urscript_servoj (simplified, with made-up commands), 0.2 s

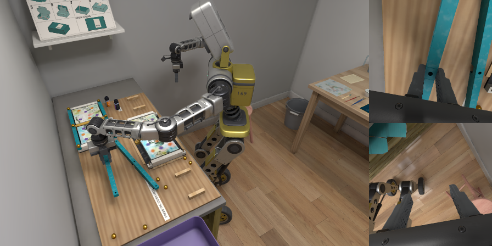R joints 74 79 -71 128 -90 94 39, 329 -310 133, 0 0 -100, 17 -99 0, 66. L joints 82 48 -78 50 -98 91 -57, 551 442 103, 0 0 -100, -85 -52 0, 20. Torso joints 402. Base. Camera 100 1150 944, 9 -77 -63, -99 -11 -1
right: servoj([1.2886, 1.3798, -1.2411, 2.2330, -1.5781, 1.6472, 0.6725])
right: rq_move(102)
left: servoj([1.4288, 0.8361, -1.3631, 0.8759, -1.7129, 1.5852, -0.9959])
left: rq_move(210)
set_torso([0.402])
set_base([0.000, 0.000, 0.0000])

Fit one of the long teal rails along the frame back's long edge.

left: servoj([1.4246, 0.8842, -1.3549, 1.0913, -1.7046, 1.6163, -0.8177])
left: rq_move(255)
